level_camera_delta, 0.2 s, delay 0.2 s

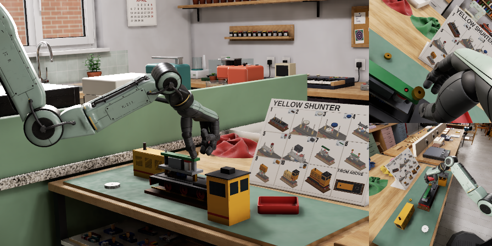R 31 369 1710, 4 100 3, 72 -5 69, 30, tips 19 31 149, 31 80 150, 8 81 150, -13 48 80. Camera 532, -1 17 99, 100 4 0

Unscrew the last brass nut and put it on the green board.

R466501516500500500499t500501500i500500500m500500500r500500500
